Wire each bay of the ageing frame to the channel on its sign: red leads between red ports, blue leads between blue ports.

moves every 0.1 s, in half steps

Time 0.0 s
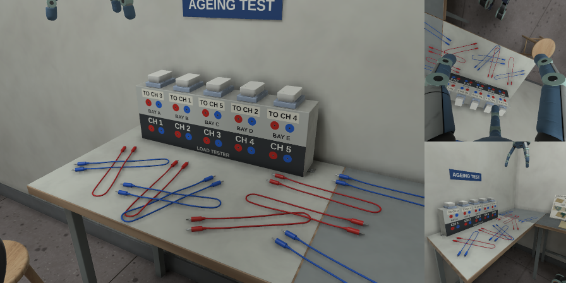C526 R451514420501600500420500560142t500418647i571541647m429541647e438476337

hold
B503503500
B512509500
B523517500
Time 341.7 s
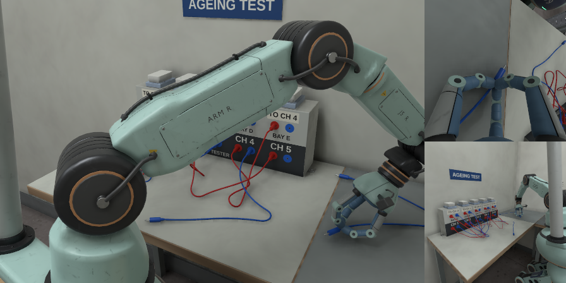C526 R569630404440579489445469577000t500492632i505503631m493507633e539529392

R493520484499490502500t500510493i490494492m512490489
R498518496t500509494i491495493m511491490
R500512500t500508495i492495494m510491491
R500506500t500503497i497498497m505494494
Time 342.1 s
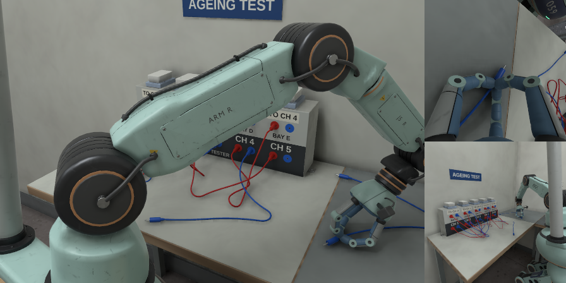C526 R568634402440578486442469575000t500492632i505503631m493507633e540531392

Rt500495499i506503500m496499498
Rt500490501i510506502m491502500
Rt500490501i510506502m490503500
Rm493503501
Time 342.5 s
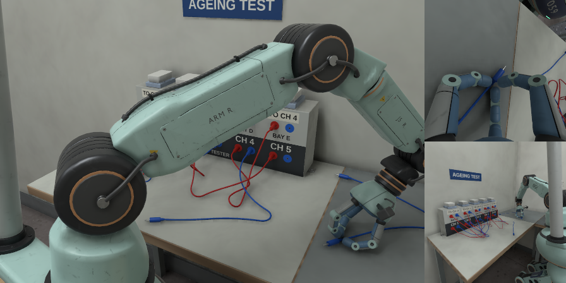C526 R568634402440579486442469575015t500483633i513507632m486508632e540531392

Rt500498500m497502501
hold
hold
Rm501500500
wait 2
R500470503500506497500t500498500i502501501m498501500
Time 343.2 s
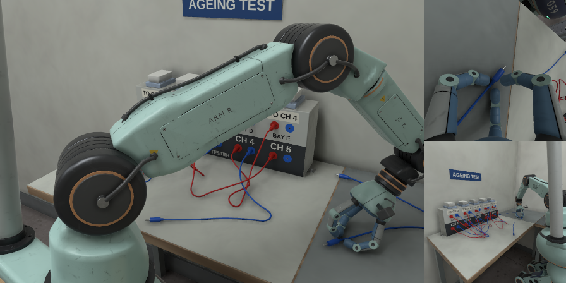C526 R568634402440579486442469575021t500481633i516509632m484509633e540531392

R502440510499514494500i502501500
R511426537500534487500
R519428568500554482500i501501500
R530442592502564481500
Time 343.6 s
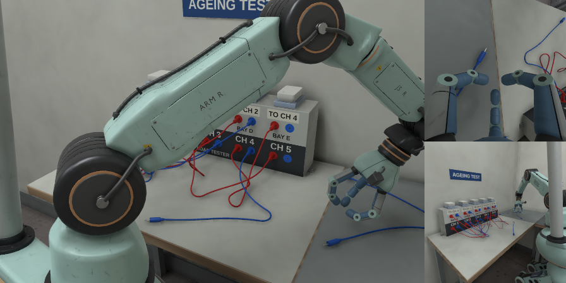C526 R572618413448585503464475590025t500479633i518510633m482510633e535520391

R534460609506564487500
R538476620508564494500
R540490618508562499500
R541504620509562505500
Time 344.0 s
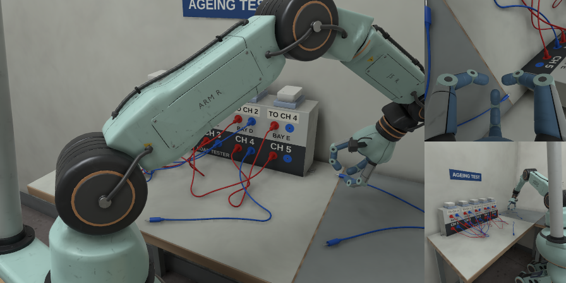C526 R580614439459586529508471595025t500479633i518511633m482510633e533519394

R542514618509560508500
R544530607511558512500
R540542587510550513500
R534552562507536514500
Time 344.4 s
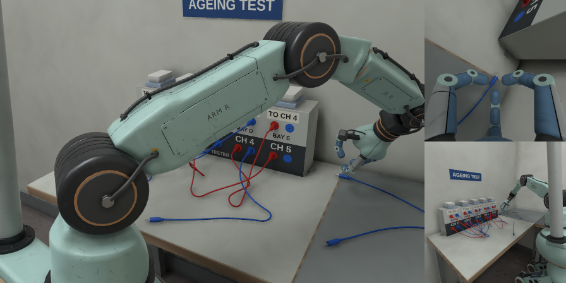C526 R590620461467581549546469583025t500479633i518511633m482510633e537531399

R525554542505524509500
R513536519
hold
hold
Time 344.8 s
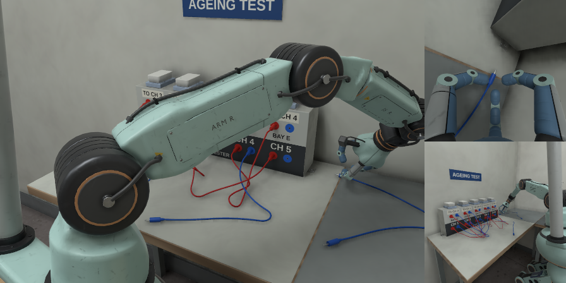C526 R592626465468579552553469579025t500479633i518511633m482510633e540540400

R501502498
hold
hold
hold
R506514508500498500500t500502499i498499499m503498499
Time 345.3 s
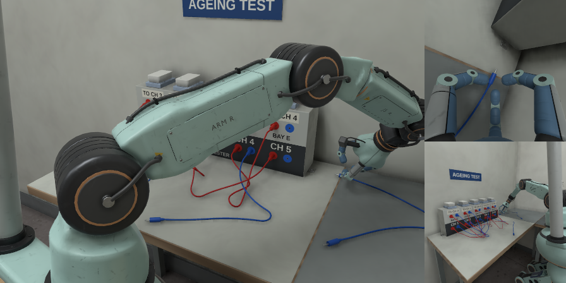C526 R592626465468579553553469579025t500479633i518511633m482510633e540540400

R514528514499494502500t500506497i493496496m507496495
R518534515499492502500t500503499i497498498m504498498
R517532514500494500500t500506498i493496496m507496496
R509530508t500498502i502501503m497502503
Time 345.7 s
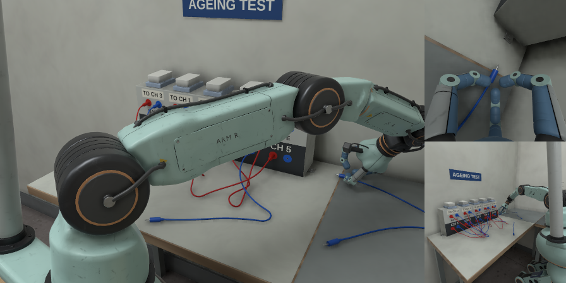C526 R595632467465579550550470581016t500483631i514508630m487508630e542555401

R502526501
R500518500i504502503
R500514500500498500500
Rt500496502m496501502
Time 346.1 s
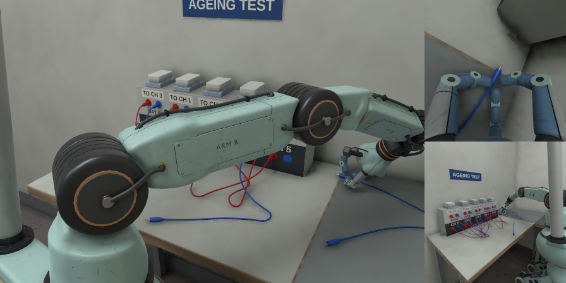C526 R596635468465579550549470582017t500484631i515509633m487509631e543559402

R500514500502500501500t500503502i496497500m502498502
hold
Rt500504501i495497500m503497501
Rt500504501i495498500m504496500
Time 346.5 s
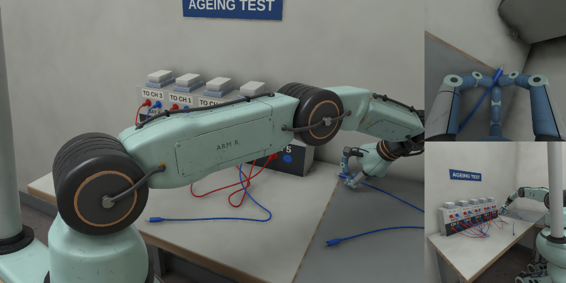C526 R596635467465579550549470582010t500487632i512506633m489509633e543559401

Rt500504501i495498500m504495500
Rt500499501i499500500m504496500
Rt500502499i496498498m502497498
Rt500504498i494496496m505495496
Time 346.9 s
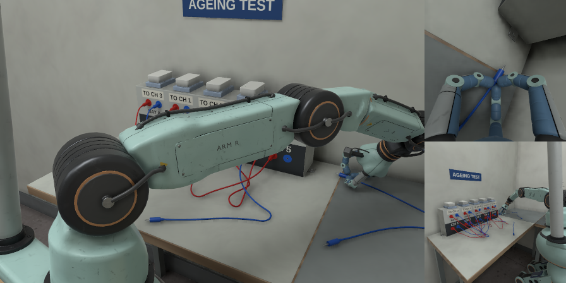C526 R596635467465579550549470582006t500489633i511506633m492506634e543559401

Rt500504498m504496496
hold
Rm504496496
hold
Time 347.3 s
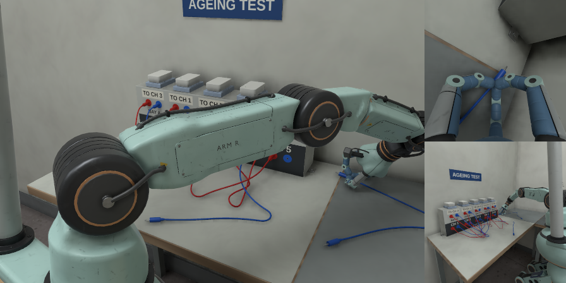C526 R596635467465579550549470582001t500490632i507503630m493506633e543559401

Rt500504498i496498498m505495495
hold
Rt500505497i495498497m506494494
hold
Rt500506496i494497496m508493493
hold
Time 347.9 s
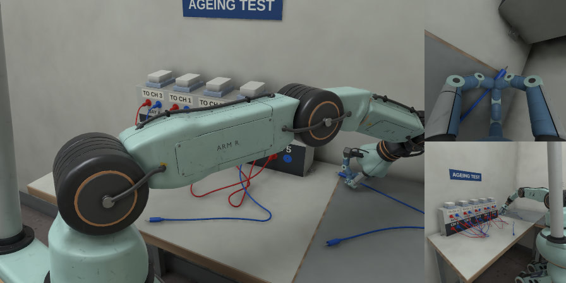C526 R596636467465579550549470582001t500490632i506503630m493506632e543559401

Rt500507496i493496495m509492492
R495500496
R490486490t500508495i491496494m510492491
R485464477496506502500t500509494m511491490
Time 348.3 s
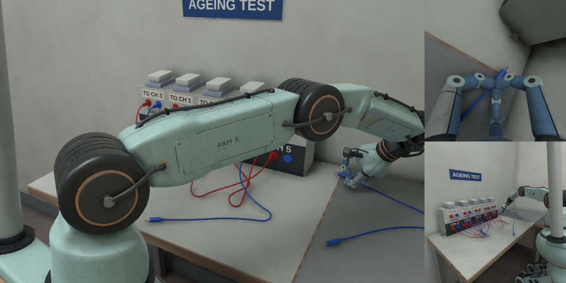C526 R595635467465579550549470582001t500491632i506503630m493506633e543555401

R477444465487512500500t500508495m510492491
R460444454473528498500t500509494i490495493m512491489
R442452444456544497500t500511492i489494491m514490487
R423458439449554489500i488494490
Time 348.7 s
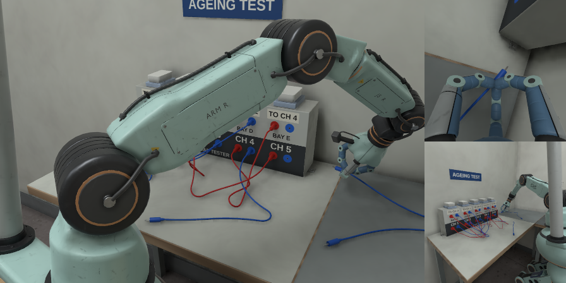C526 R587624457475588541565484574001t500491632i506503630m493506633e534526400

R409462435450558479500t500512492i487493490m515489486
R396468437460560470500
R392476442474558463500
R409486459490544465500
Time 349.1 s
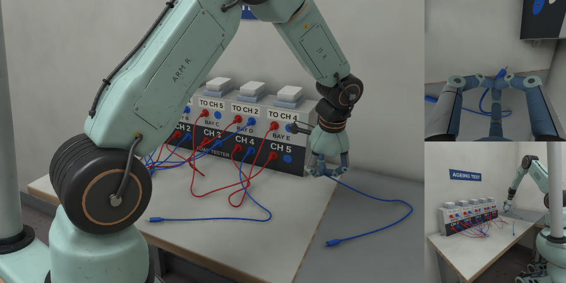C526 R567618443508598519589485543000t500491632i506503630m493507633e508496398

R434492479503528474500
R451498488510522482500
R456498487511520483500t500509494i491495493m511491490
R450500495520522485500
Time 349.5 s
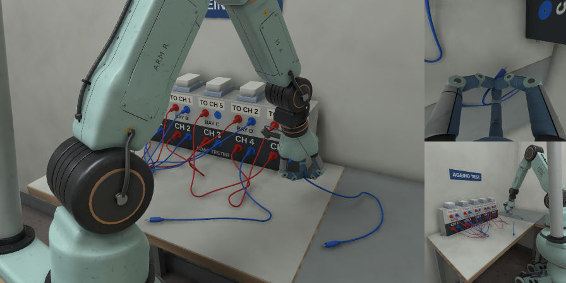C526 R555616439528594521591467525000t500491633i506503631m493507633e496488394

R436506512540528486500
R437510526555530491500
R462514549561526501500i490495493m512490489
R486518574561520511500t500510493i489494492m513490488
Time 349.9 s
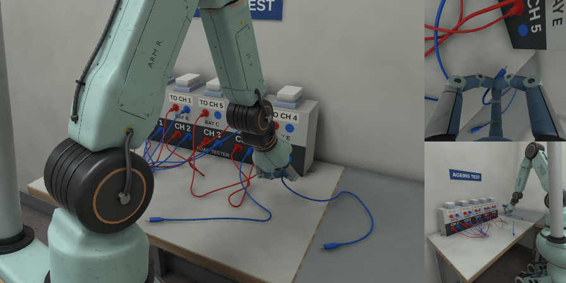C526 R544618446540579546591459492000t500491633i506503631m493507633e494487395

R504516583539510512500t500511492i488493491m514489487
R515514580t500512491i486492489m516488485
R517510564503500500500
R515508548t500511492i488494491m514489487
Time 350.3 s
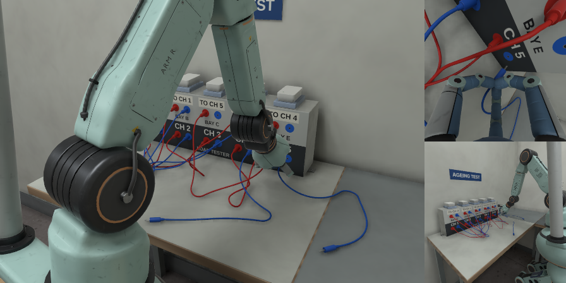C526 R546621462538573557592466481000t500491633i506503631m493506634e499494404

R510502526t500510493i489494492m513490488
Ri490495492m512491489
hold
hold
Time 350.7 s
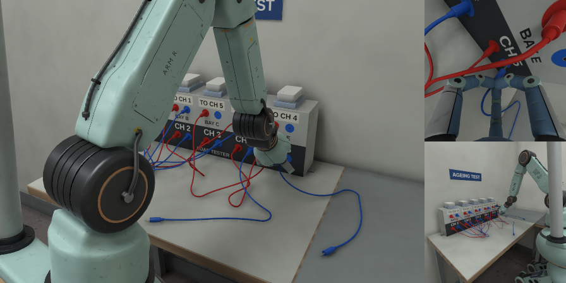C526 R547621466539572557592466481000t500491633i506503631m493506634e499495405

hold
hold
hold
hold
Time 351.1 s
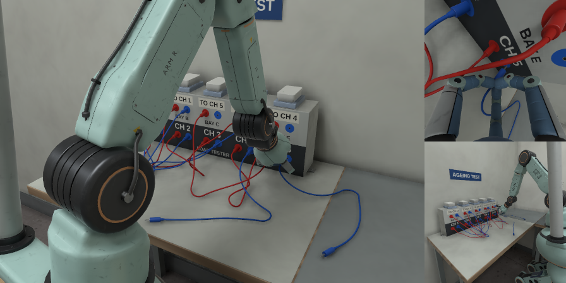C526 R547621466539572557592466481000t500491633i506503631m493506634e499495405

hold
R497500500501500498500
R492500494
R489500488
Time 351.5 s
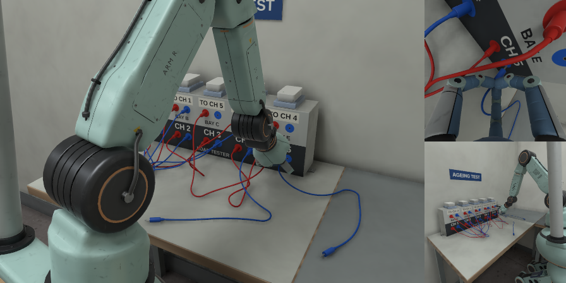C526 R546621465539572557592465481000t500491633i506503631m493506634e499495405

hold
R498500496
hold
hold
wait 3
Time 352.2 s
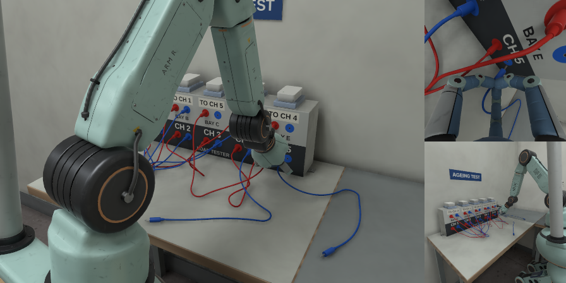C526 R545621464539572557592465481000t500491633i506503631m493506634e499495405

R500506513500504500500
R501510524502506501500
R505512519502506501500
R511510509
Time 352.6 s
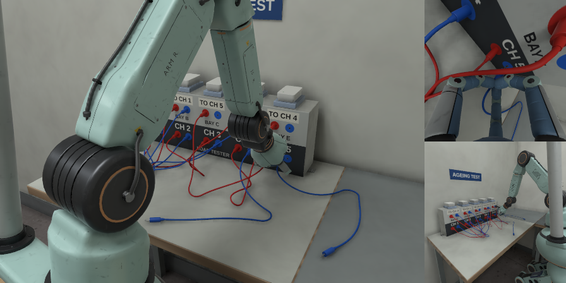C526 R546622467541572557591466478000t500491633i506503631m493506634e499497407

R512510505
R510510503
R508504506
R506500508
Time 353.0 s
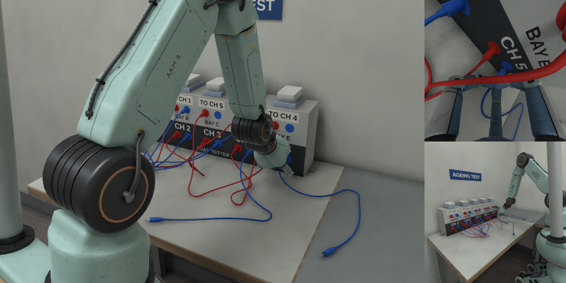C526 R548624468541572557591466477000t500491633i506503631m493506634e501498409

R503500505
R502500504
Rt500511492i489494491m514490487
Rt500512491i487493489m515489485
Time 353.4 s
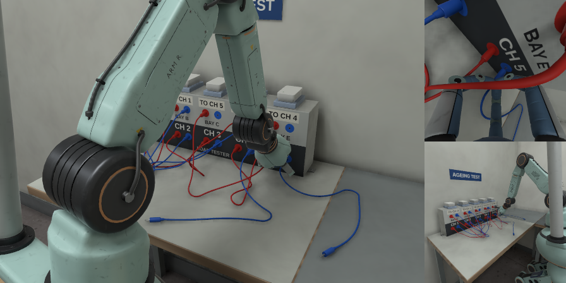C526 R548624469541572556591466477000t500491633i506503631m493506634e501499409

Rt500513490i486492488m516488484
hold
R502500501501498498500t500515488i484491485m519487481
R502500504512496492500t500516487i482490483m520486479
R503500505523494485500
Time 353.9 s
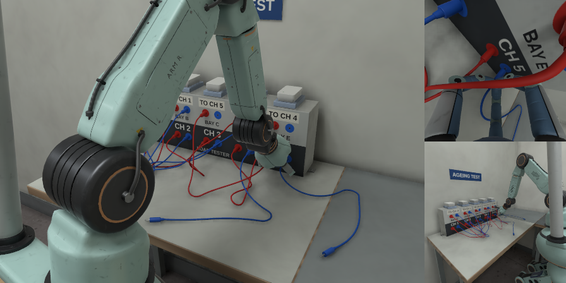C526 R549624469541570558591465478000t500491633i506503631m493506634e502500409

R503500505528494482500t500515488i483491485m519487481
R505500507529492480500t500516488i483490484m520486480
R506500508528492482500t500517486i482490482m521486478
R505500509528492482500
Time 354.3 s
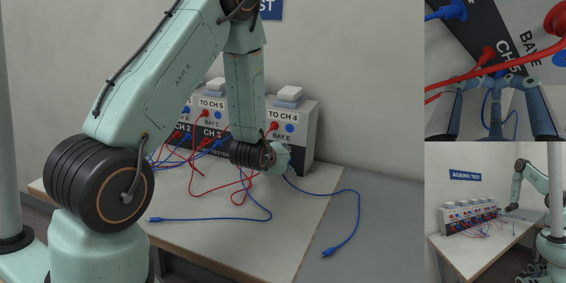C526 R549624470546549574587457474000t500491633i505503631m493506634e508507413

R505500509529492480500
R505500509528494482500
R509498515520496488500
R510498519
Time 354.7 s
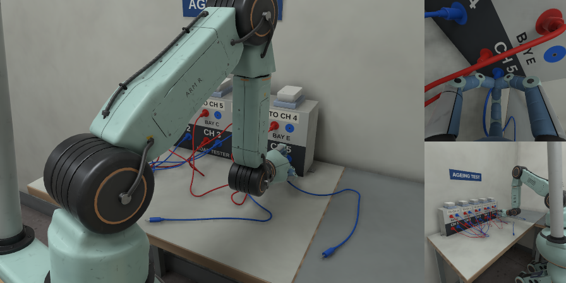C526 R549624471547530583583453470000t500491633i505503631m493506634e514518417

R512496523
R515496528
R517494532
R519494534
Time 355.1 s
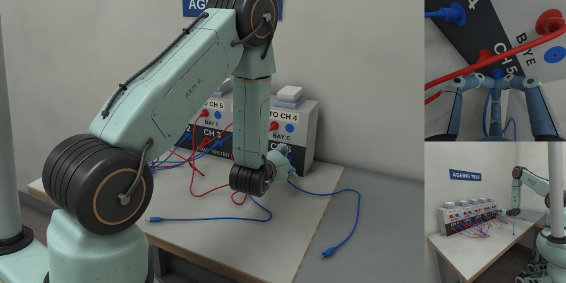C526 R550623471547530583583453470001t500491632i505503630m492507634e514518417

hold
R517496530
Rt500517488i483490485m523486479
hold
R515496528
R512496520
R507496514
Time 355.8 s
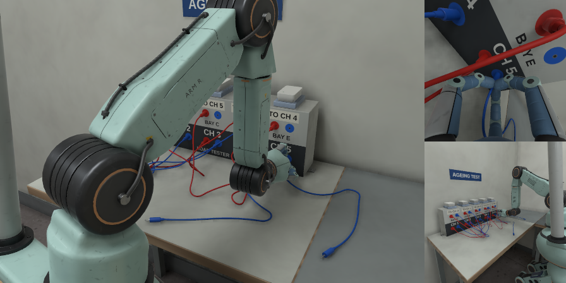C526 R550623472547530583583453470001t500490632i504503630m491506633e514518417

R502496504
R498496499
R498498499
R498498499
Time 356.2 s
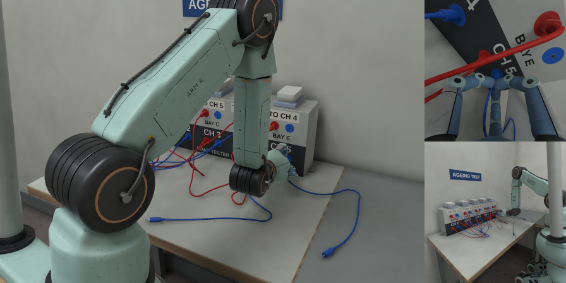C526 R549623471547529583583453470000t500491633i504503631m491506634e515518417

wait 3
R500500500t500515488i485491485m521487480
R499500502t500506493i495497493m510493489
Rt500495498i507504500m498500496
R497498495t500496499i508504501m497500498
R485486472t500487501i514508503m489505499
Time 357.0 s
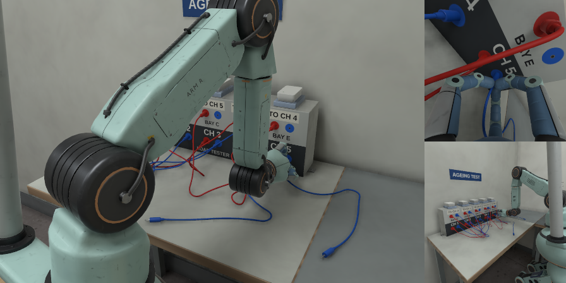C526 R549623471547529583583453470005t500489631i508505630m490506632e514518417

R472474446498500499500t500486501
R462462427491498492500i507504501m493504501
R462454424479494485500t500498500i503501500m498501501
R486456442460484472500t500502500
